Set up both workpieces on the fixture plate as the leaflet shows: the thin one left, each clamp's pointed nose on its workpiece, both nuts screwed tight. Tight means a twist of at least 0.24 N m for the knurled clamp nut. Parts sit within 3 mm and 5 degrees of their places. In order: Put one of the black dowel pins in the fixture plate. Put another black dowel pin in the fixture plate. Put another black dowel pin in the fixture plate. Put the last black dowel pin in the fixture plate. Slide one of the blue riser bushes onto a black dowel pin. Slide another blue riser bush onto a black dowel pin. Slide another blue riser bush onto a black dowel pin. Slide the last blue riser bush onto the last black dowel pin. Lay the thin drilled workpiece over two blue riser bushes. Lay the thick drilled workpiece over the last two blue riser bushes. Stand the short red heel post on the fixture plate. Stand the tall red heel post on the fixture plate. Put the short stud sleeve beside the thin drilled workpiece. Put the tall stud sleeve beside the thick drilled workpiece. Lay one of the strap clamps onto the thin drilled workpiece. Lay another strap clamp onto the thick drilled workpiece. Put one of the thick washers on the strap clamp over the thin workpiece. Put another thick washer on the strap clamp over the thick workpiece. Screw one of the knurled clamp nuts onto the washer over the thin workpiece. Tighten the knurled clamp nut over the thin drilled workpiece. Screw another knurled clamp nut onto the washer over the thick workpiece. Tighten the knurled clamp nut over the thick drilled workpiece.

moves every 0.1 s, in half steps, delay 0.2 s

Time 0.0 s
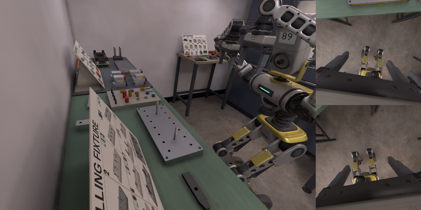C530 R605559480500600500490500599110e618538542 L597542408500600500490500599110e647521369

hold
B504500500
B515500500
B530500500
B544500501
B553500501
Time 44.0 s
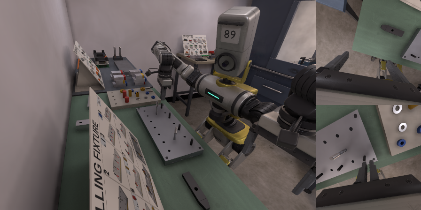C530 R514599436500600501478499598009e505544507 L571576312500600500453500588110e636554316

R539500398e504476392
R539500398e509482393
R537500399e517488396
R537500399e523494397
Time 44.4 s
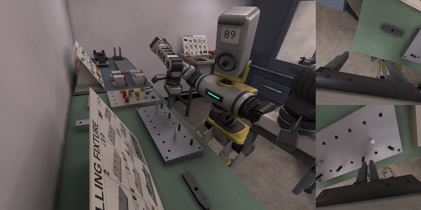C530 R522599414500600501478499598009e504537483 L571576311500600500453500588110e636554316

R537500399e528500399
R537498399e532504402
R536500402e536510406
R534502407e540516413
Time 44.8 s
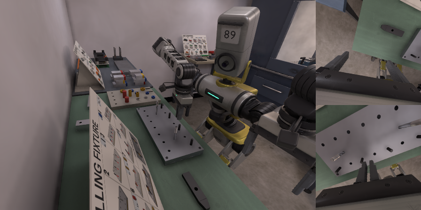C530 R531599392500600501478499598009e509535460 L571576311500600500453500588110e636554316

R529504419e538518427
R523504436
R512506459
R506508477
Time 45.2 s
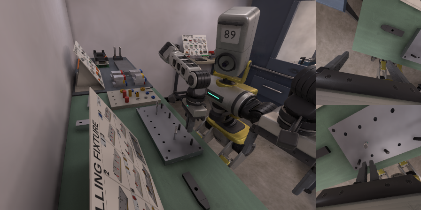C530 R539599372500600501478499598009e518538441 L571576311500600500453500588110e636554316

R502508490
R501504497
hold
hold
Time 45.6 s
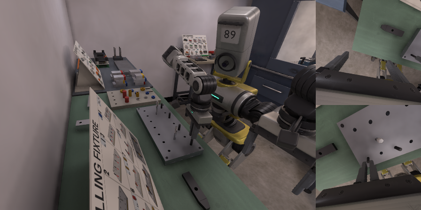C530 R541601366500600500478500598009e521540435 L571576311500600500453500588110e636554316

R491490521500500500529
R481480546
R472482571
R465490589e459478585
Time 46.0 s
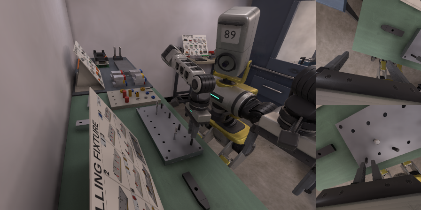C530 R539600369500600500478500598033e520540437 L571576311500600500453500588110e636554316

R459494599e460482596
R460498600e464490598
R460500600e467498599
R460500600e472504601
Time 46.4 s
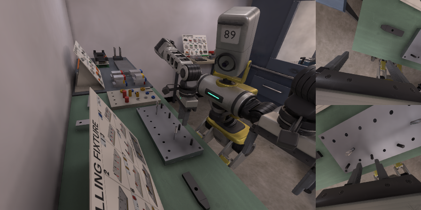C530 R532597389500600499478501598038e511535455 L571576311500600500453500588110e636554316

R459500601e478508604
R459500601e486514605
R459500599e491522607
R459502599e497528606
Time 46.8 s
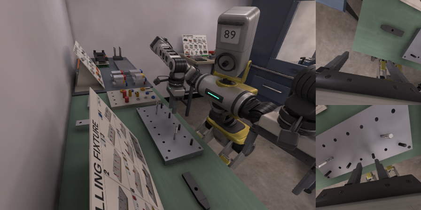C530 R523597411500600499478501598038e504536478 L571576311500600500453500588110e636554316

R460500600e504534606
R459500601e512540604
R459500601e519548601
R460500600e524554596
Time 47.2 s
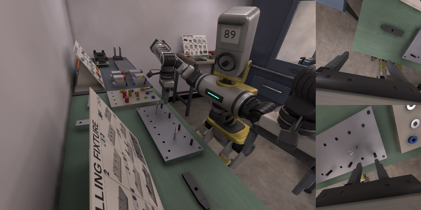C530 R514598433500600499478501598038e504542501 L571576311500600500453500588110e636554316

R461500598e529556589
R461502593e532558578
R468504580e530552561
R473506564
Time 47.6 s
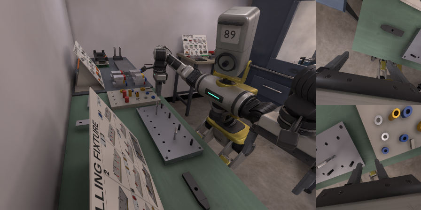C530 R505598454500600499478501598038e509554523 L571576312500600500453500588110e636554316

R481508542
R490510524
hold
R499502503
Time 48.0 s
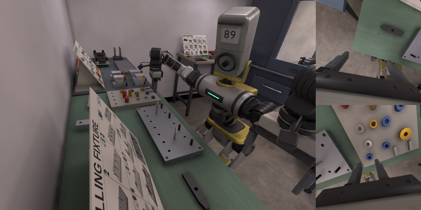C530 R500599466500600499478501598038e514564534 L571576312500600500453500588110e636554316

hold
hold
R500516500
R498534501500500500494
R498544501
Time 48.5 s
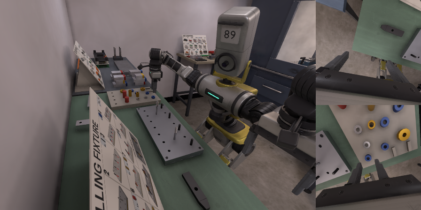C530 R500600466500600500478500598038e515565534 L571576311500600500453500588110e636554316

R500544500
R500532500
R500520500
R500510500
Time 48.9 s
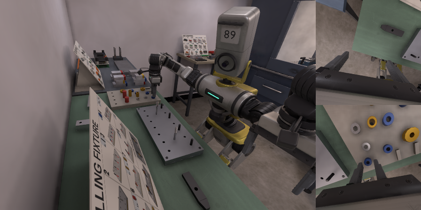C530 R500608467500600500478500598032e515568536 L571576312500600500453500588110e636554316

R500506500
hold
hold
R500500500500500500477
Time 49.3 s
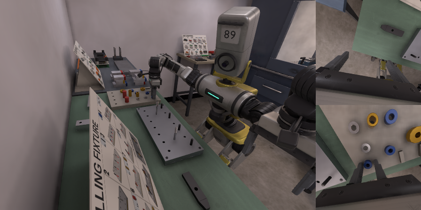C530 R500611467500600500478500598032e515569536 L571576311500600500453500588110e636554316

hold
hold
hold
R500496500
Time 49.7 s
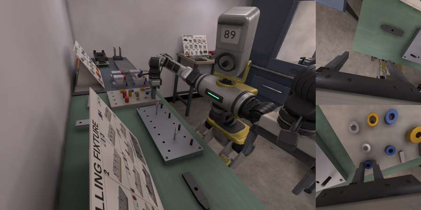C530 R500612467500600500478500598022e515569536 L571576311500600500453500588110e636554316

R503476496
R505454488
R515448460e481446465
R527454431
R534468414
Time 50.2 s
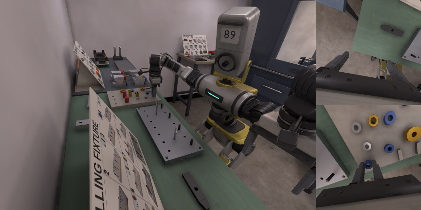C530 R500606465500600500478500598022e514567535 L571576312500600500453500588110e636554316

R537484408
R538494405
R539500402e477446406
R539502402e484450402
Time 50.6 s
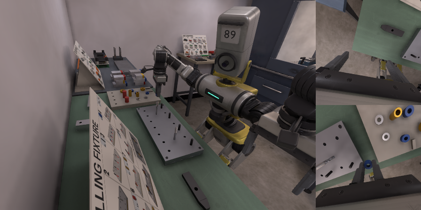C530 R507599448500600501478499598022e507552520 L571576312500600500453500588110e636554316

R537500403e489458399
R537500403e494466399
R537500403e500474398
R538502405e505480398
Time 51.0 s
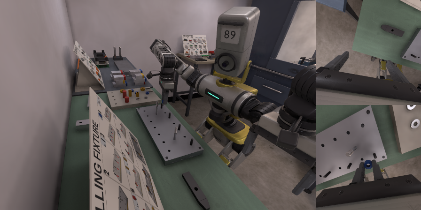C530 R516599427500600501478499598022e503541498 L571576311500600500453500588110e636554316

R537500403e512486399
R537500403e517490400
R537502403e523496402
R537500403e528500404
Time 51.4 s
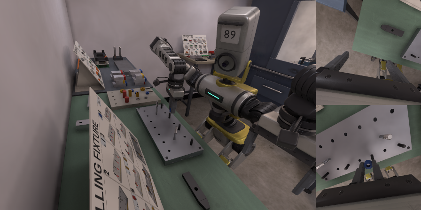C530 R524599406500600501478499598022e505536475 L571576312500600500453500588110e636554316

R538500405e533506408
R537500408e537512412
R533502412e538516419
R526504425e536516431
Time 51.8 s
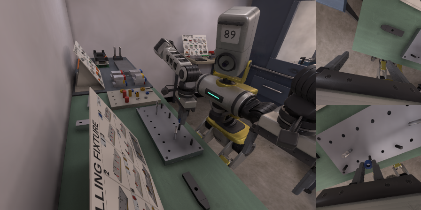C530 R533599385500600501478499598022e511536453 L571576311500600500453500588110e636554316

R521506441
R513508464
R508508480
R502506490
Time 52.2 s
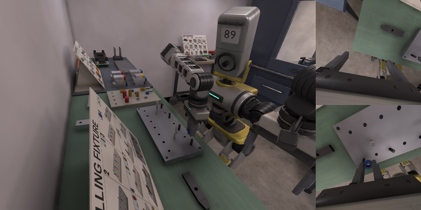C530 R540600369500600501478499598022e519539438 L571576311500600500453500588110e636554316

R498504496
R498502501
hold
R500500500
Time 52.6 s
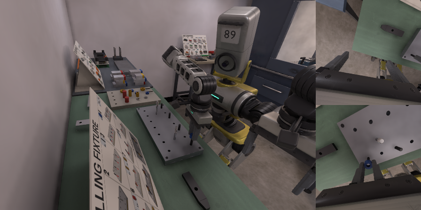C530 R541601366500600500478500598022e520541435 L571576311500600500453500588110e636554316

hold
hold
R500508500
R503514501
R503518501
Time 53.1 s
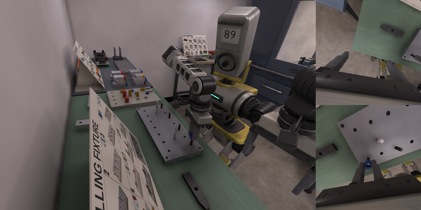C530 R541601366500600500478500598022e520541435 L571576311500600500453500588110e636554316

R500518500
R499526498
R500534500
R501530502
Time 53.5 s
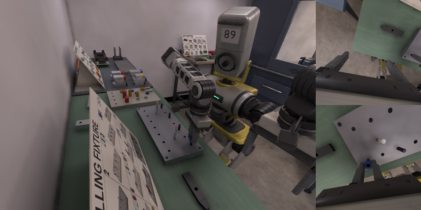C530 R541605366500600500478500598022e520542435 L571576311500600500453500588110e636554316

R500518500
R500508500
hold
hold
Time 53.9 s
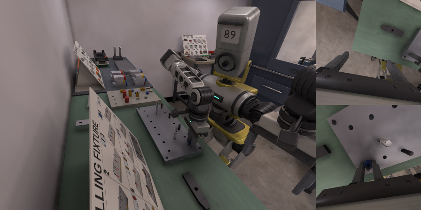C530 R541611366500600500478500598022e519544434 L571576311500600500453500588110e636554316

R500500500500500500514
R500500500500500500510
hold
hold
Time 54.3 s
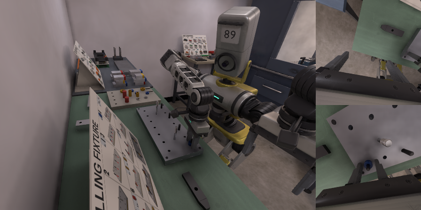C530 R541611366500600500478500598035e519544434 L571576311500600500453500588110e636554316

R502486499
R500460500
R498430501
R498406501e520466512
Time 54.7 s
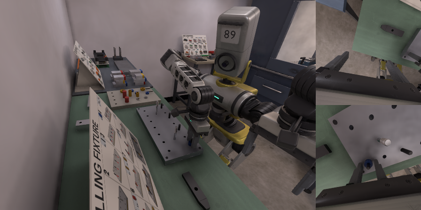C530 R541609366500600500478500598032e519544434 L571576311500600500453500588110e636554316

R489416526500498500500e505464531
R473450564500492500500e473470564
R458480592502488499506e451480587
R456494600502488499500e449488595
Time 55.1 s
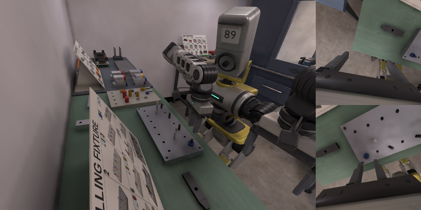C530 R539591370500600500477500597032e521537438 L572577311500600500453500588110e636554316

R456500600500486500500e452496598
R454500601500486500500e459502601
R455500603502486499500
R457502602503488501500
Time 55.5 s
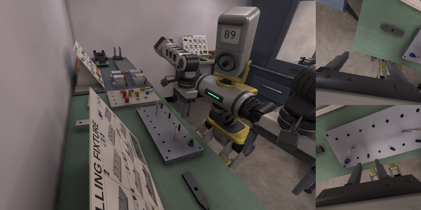C530 R529590392500600499467501594038e510534459 L571576311500600500453500588110e636554316

R456502600503488501500
R454502601502486499500e486524605
R455502603502486499500e495528607
R457500602501486502500e501536604
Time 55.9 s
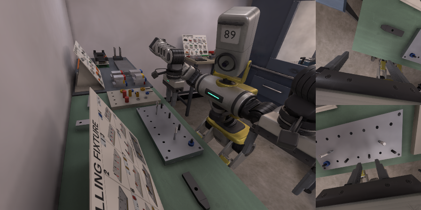C530 R520590414500600500458500591038e503538482 L571576311500600500453500588110e636554316

R456502600503488501500e505542599
R456502600502488499500e512546595
R454502601502486499500e520550593
R454500601503486501500e525552586
